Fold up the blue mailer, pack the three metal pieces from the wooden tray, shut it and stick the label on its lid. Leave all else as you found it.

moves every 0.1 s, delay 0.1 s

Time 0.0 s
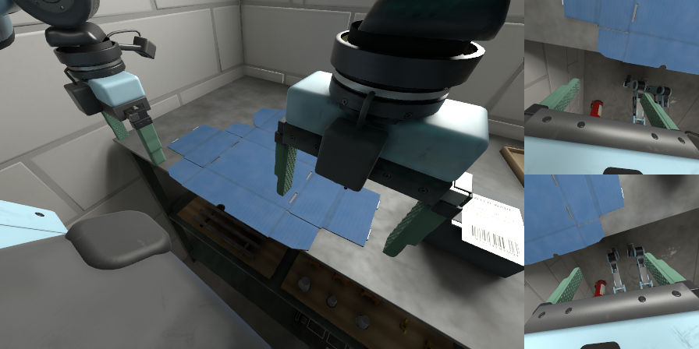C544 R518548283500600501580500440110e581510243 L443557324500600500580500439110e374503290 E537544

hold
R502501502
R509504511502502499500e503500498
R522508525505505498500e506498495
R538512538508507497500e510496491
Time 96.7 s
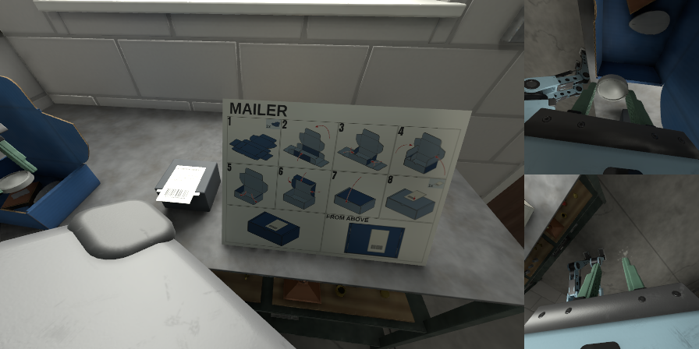C544 R603557227500600500580500440038e622537162 L372576322530595493525500597053e357536250 E537544

L485536513e499510507
L496538508500498501500e499512504
L501538505
L501536504
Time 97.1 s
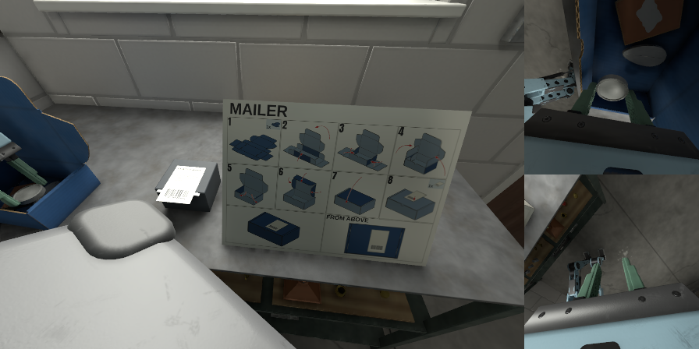C544 R603557227500600500580500440038e622537161 L367592326531595494517500599053e357541252 E537544

L501529503
L500522502501500500510
L500512501
L500503500500500500500
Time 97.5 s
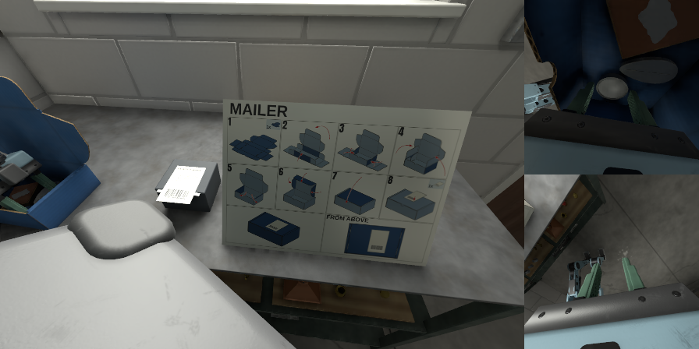C544 R603557227500600500580500440038e622537161 L367604327531595495517500599063e357544253 E537544

hold
L500500500
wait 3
L500484499e500498498
L500467498e500493497
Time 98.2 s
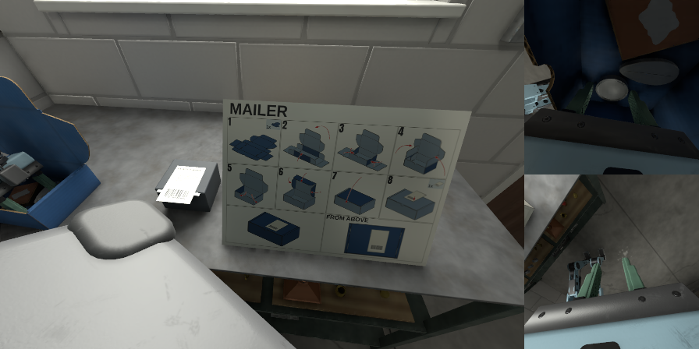C544 R603557227500600500580500440038e622537161 L367604327531595495517500599063e357544253 E537544

L500453496e501487494
L497450496501502500500e501485497
L481467502504512502500e500493505
L464487509508524504471e499501513
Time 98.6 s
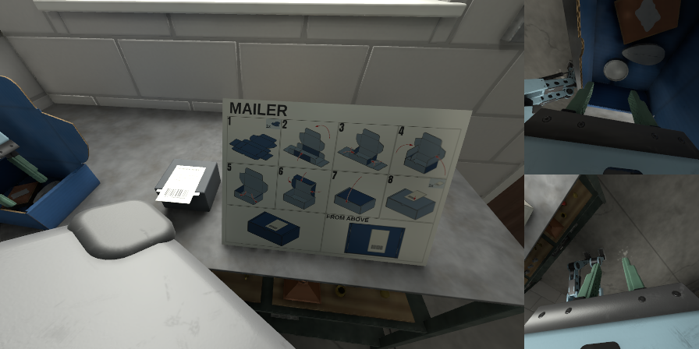C544 R603557227500600500580500440038e621537162 L366586326530595495518499598063e357539252 E537544

L458497513510532505500
L460497513511535505500
L465495512510536506500
L467493511509536507500e501488514
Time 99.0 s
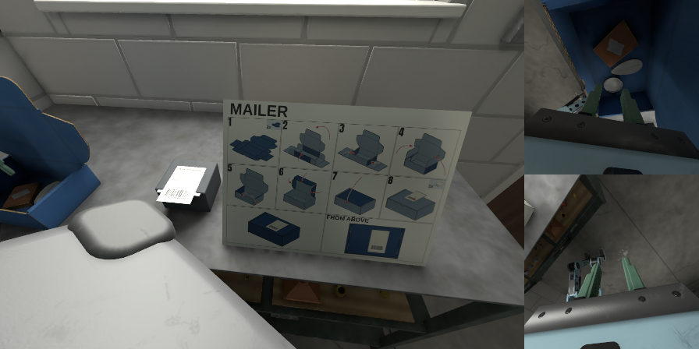C544 R603557227500600500580500440038e622537161 L349582331522598498563487577034e357539259 E537544

L467492511508536508500e502486512
L467491511508536508500
L468492510507537508500
L467494509505536508500
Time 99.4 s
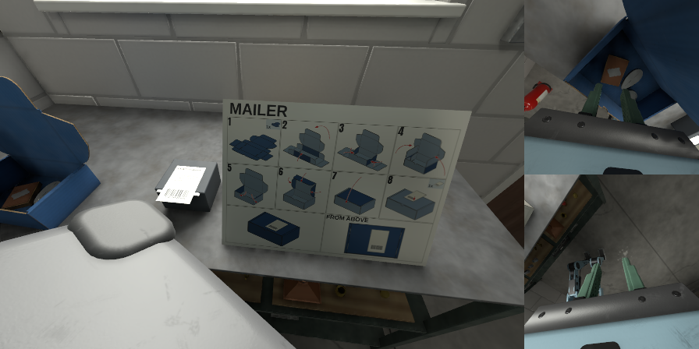C544 R603557227500600500580500440038e622537161 L336578335512599501592488538034e357536263 E537544

L471506507504533508500
L477519506503529507500
L486533504502518505500
L495540503
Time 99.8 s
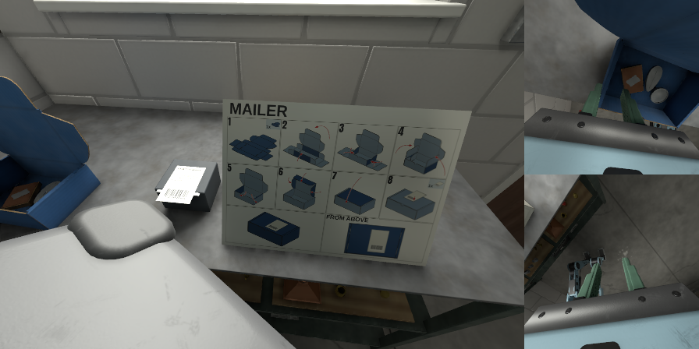C544 R603557227500600500580500440038e621537161 L324581338503600504599498490034e358536268 E537544

L500539502
L501531501500500500466
L501517501
L500506500
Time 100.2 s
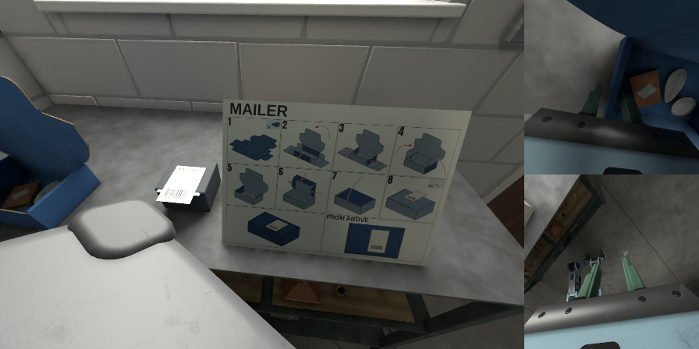C544 R603557227500600500580500440038e622537161 L323597339501600505599500484033e357542268 E537544

hold
hold
hold
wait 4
L508500500
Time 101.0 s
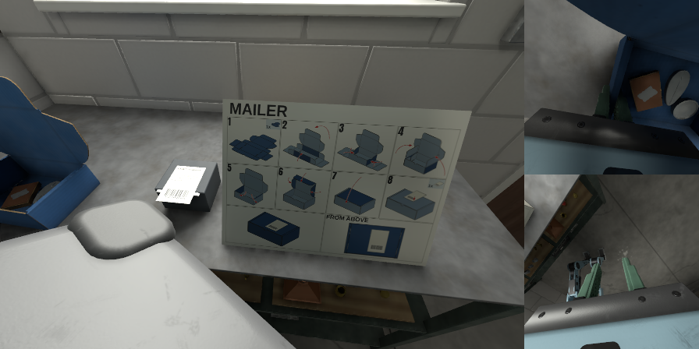C544 R603557227500600500580500440038e621537161 L323598339501600505599499484009e357542268 E537544

L518500500
L529500499
L537500499e499500484
L542500500e499502487
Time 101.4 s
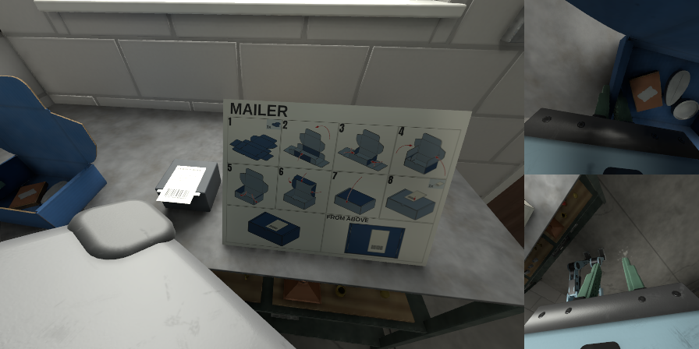C544 R603557227500600500580500440038e622537162 L332598339501600505599500484009e357542262 E537544

L544500500e499501490
L545500499e500499490
L545500499e500499494
L543500499e500500497
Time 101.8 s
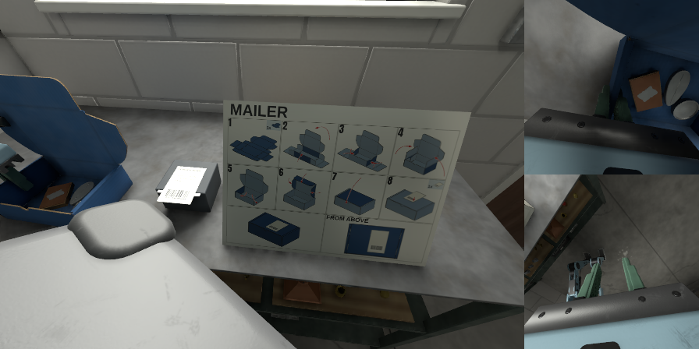C544 R603557227500600500580500440038e622537162 L351598339500600505599500484009e357541259 E537544

L539500500e500498500
L532500500e500500501
L524500500
L513500500
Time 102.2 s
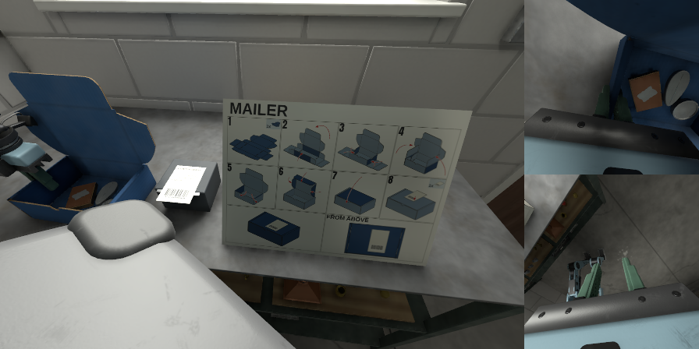C544 R603557227500600500580500440038e622537161 L366598338501600505599500484009e357541259 E537544

L504500500500500500525
L500500500
hold
hold
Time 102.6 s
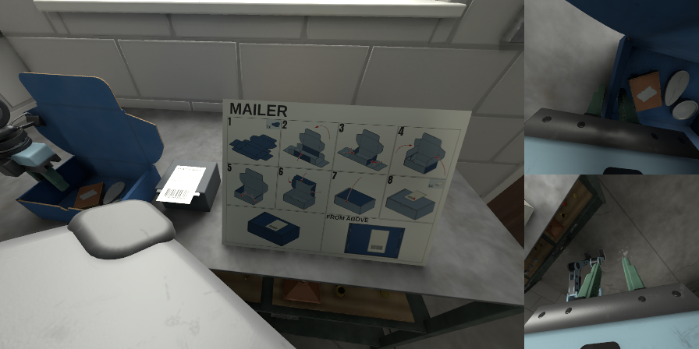C544 R603557227500600500580500440038e622537161 L369598338501600505599500484031e357541259 E537544

hold
hold
E508493
E532473
E565445
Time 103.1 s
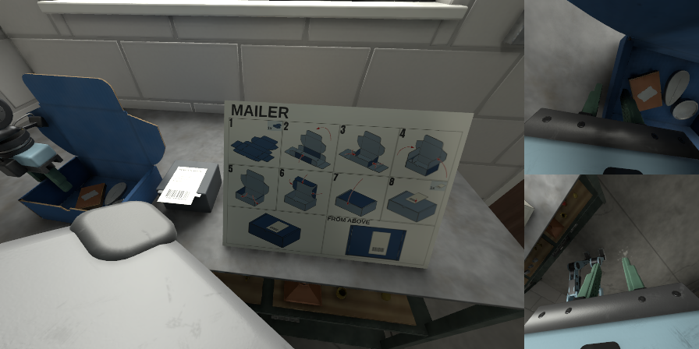C543 R603557225500600500579500439038e620537159 L370598340501600505598500482034e357541262 E538543

E597418
E617401
E620399
E604412
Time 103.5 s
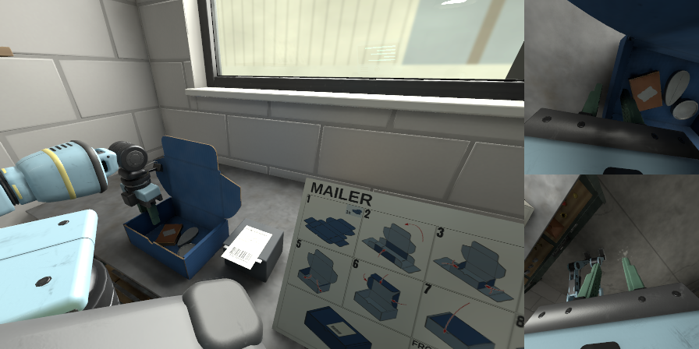C524 R592565182500600500548500412038e583545114 L424606380503600504583500445034e381549313 E561524

E572439
hold
hold
hold
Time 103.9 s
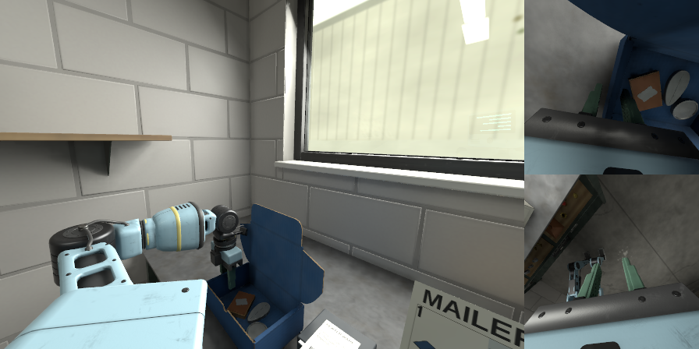C509 R574570155500600500519500402038e544551094 L474612395504600503563500422034e413555344 E579509

hold
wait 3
E492504
E471514
E440529
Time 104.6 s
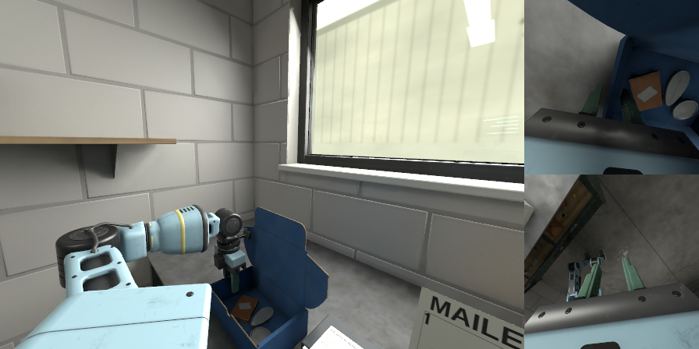C508 R573571155500600500519500402038e543551094 L475612395504600503562500422034e413555345 E579509

E408545
E379558
E359568
E349573
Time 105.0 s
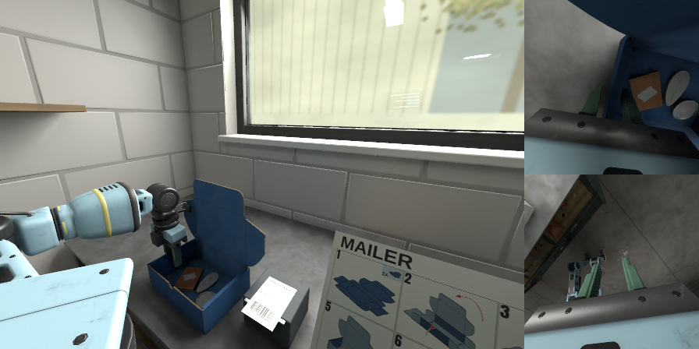C518 R593567184500600500550500413038e585547116 L421608378503600504585500447034e379551310 E560518

E350572
E362567
E384556
E414542
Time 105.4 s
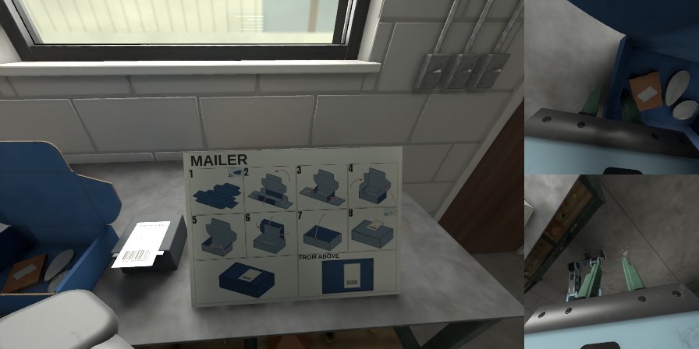C536 R600560251500600500592500461038e634540192 L346601302500600505600500508034e354544223 E523536

E449525
hold
hold
hold
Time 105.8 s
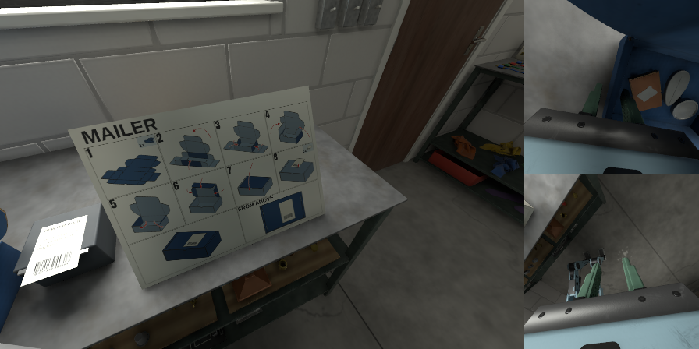C544 R589557281500600500599500490038e639537235 L331598255498600505593500537034e362541182 E506544

hold
hold
hold
R492505506500496501494 L500488500
R483512513500491501500e495498514 L501474499e500498500
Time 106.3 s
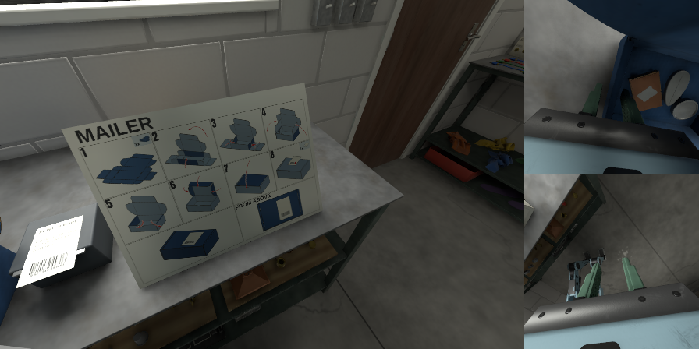C544 R588557283500600500600501493032e639537237 L331596254498600505592500538034e362541181 E506544

R475522518500487502500e493498518 L501463499501500500500e501494499
R470530521501484502500e491503522 L500458500501502500497e501492499
R469533526501477503500 L496461500502514500497
R470528532502471504500 L493466503504527500500
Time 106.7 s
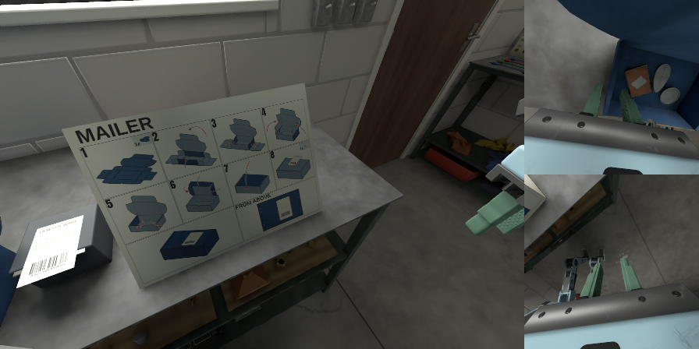C544 R576569292497600500598503519032e635539247 L330579253498600507595500530031e362538181 E506544

R478511535503468505500 L491474504506534500500
R488491537504466505500 L491480503506536501500e498506503
R496472536505466505500 L492485502507537502500e497509504
R499461534505466505500e485481519 L493486502507537503500e500500500
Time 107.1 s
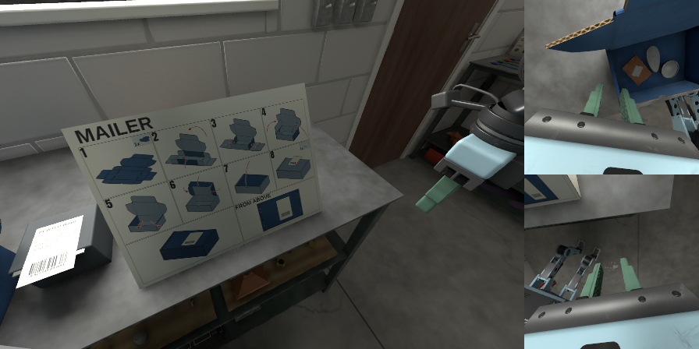C544 R570567307489599501577508564032e628540258 L327570255503599516597501477031e361540182 E506544

R496456532506466504500e484469516 L494487501507536504500e501493499
R490458529506466504500e481468516 L494486500508536505500
R479468525507467504500e477479521 L494483500509536506500
R470481522507470503500e475491523 L493480500509536507500e501493499
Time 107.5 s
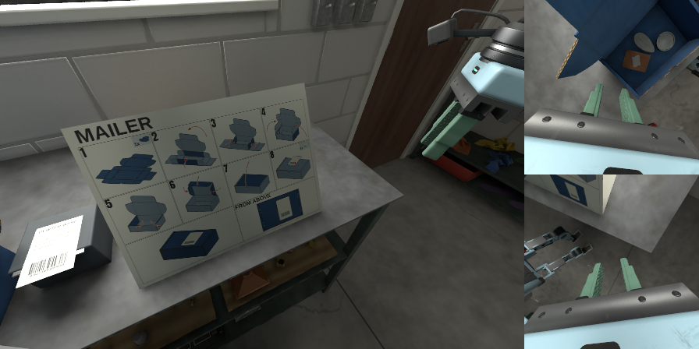C544 R565550320482598502536505593032e619528266 L324563255507597525571513431031e361539183 E506544

R469492520505477502500e477496521 L491478499508533507500e501486500
R475499516504485502500 L491478499507528507500e500484503
R486502509502492501500 L495486500505516504500e501489501
L498495499502505502500
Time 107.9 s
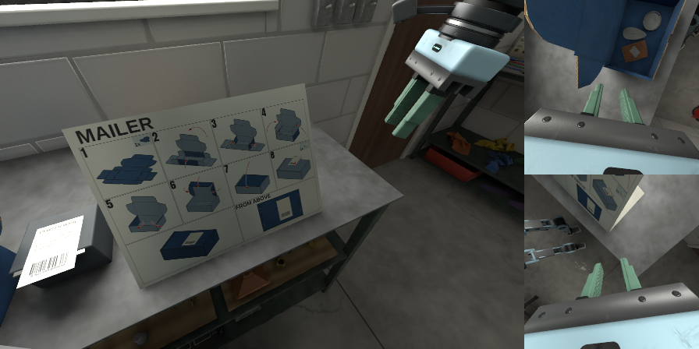C544 R555548327479598502511500599032e611527274 L321555255509594532538526411031e362534183 E506544

L500499499
L500500500500500500500
hold
hold
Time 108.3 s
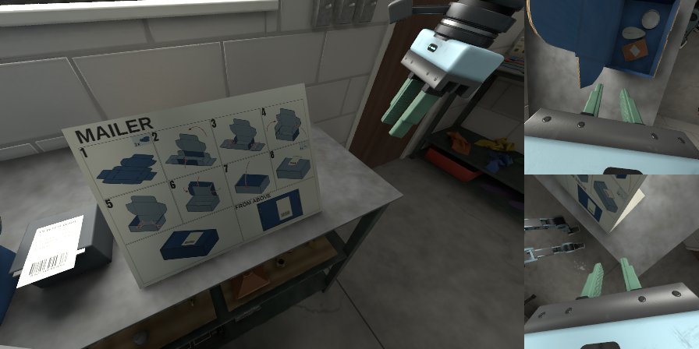C544 R554548327479598502511500599032e611527274 L321555255509594532537527411031e362533183 E506544

hold
hold
hold
R500499499
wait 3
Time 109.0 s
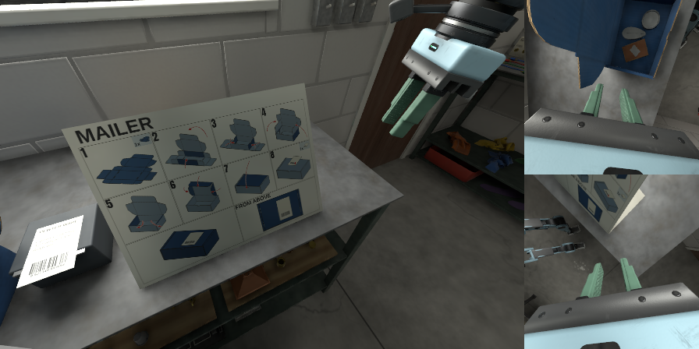C544 R555548327479598502511500599032e611527274 L321555255509594532537527411031e362534183 E506544

L501500501
B500501501
L502500502 B499501501
R500500500 L502500503 B499502501
L503500503500501500500 B499502502
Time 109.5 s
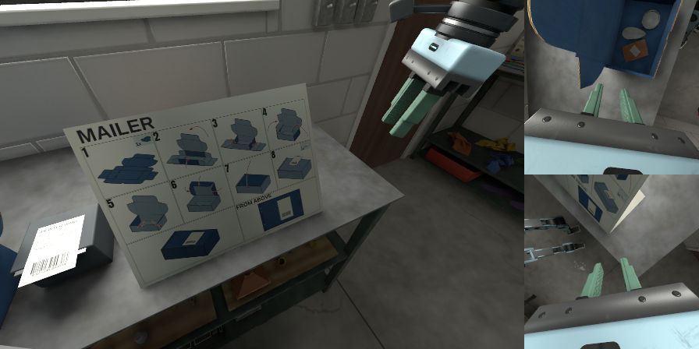C544 R555548327479598502511500599032e612527274 L322555255509594532538527411031e362533183 E506544

L504500504 B498503503
L505500505 B498504503
L505500506 B498504503
L505500507500501500500 B497504504
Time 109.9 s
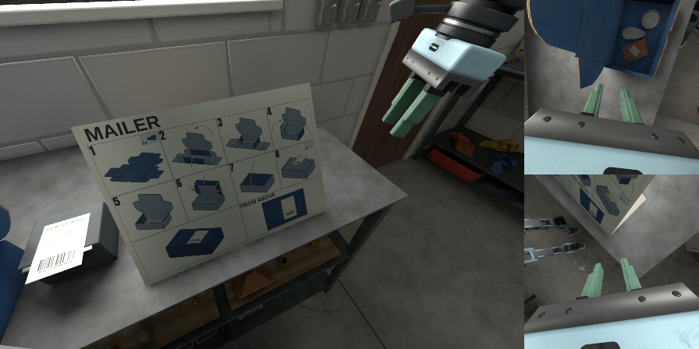C544 R555548327479598502511500599032e612527274 L323555257509594532537527411031e362533184 E506544

L507500508 B497505504
L508500508500501500500 B497506505
L508500509 B497506505
L509500510500501500500 B496507506
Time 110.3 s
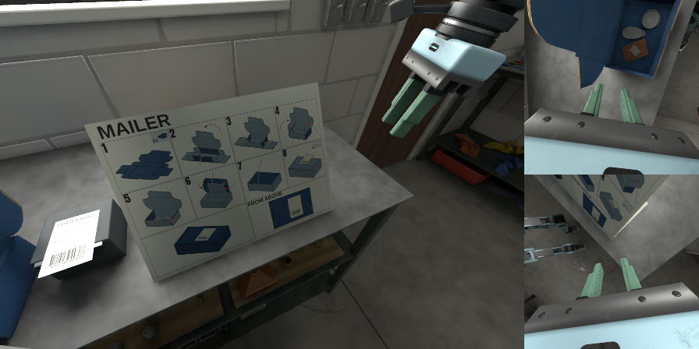C544 R555548327479598502511500599032e612527274 L327555261510594532535527410031e361533185 E506544

L511500511500502500500 B496507506
L511500511 B495508507
L511500512500501500500 B495508507
L512500512500501500500 B495509508
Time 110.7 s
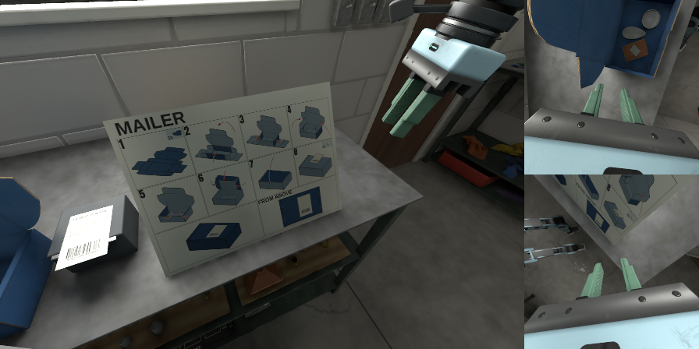C544 R555548327479598502511500599032e612527273 L331555265510594531534526410031e361533186 E506544

L514500513500502499500 B495509508
L514500514500502499500 B495510508
L514500515500502500500 B494510509
L515500515500502500500 B494510509
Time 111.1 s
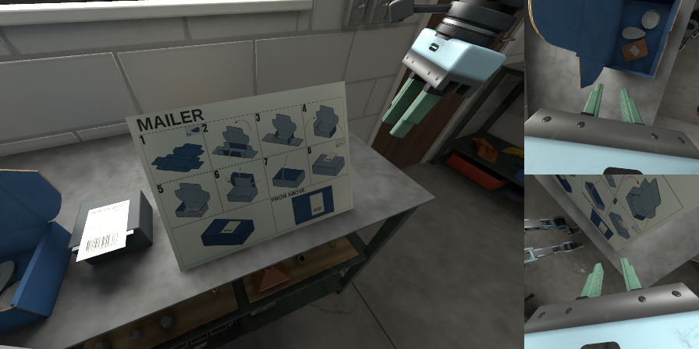C544 R555548327479598502511500599032e612527273 L338555272511594531531526409031e359533189 E506544

L516500514500502500500 B494511510
L517500515501502500500 B493512510
L517500516501502500500 B493512510
L517500516500502500500 B493512510
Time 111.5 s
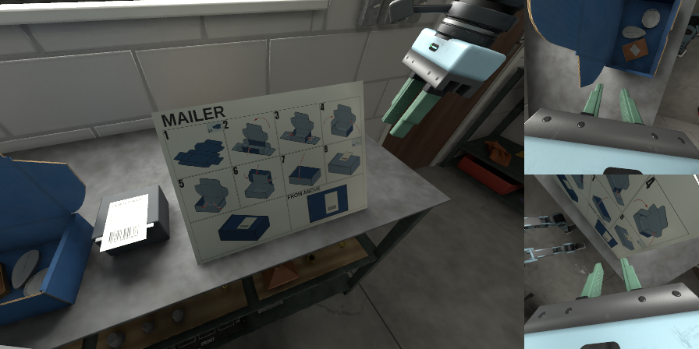C544 R555548327479598502511500599032e612527274 L345555278512594531528527408031e357533193 E506544

L519500517500502500500 B493512511
L520500517500502500500 B493513511
L520500517500502500500 B493513511
L520500518500502499500 B492513511
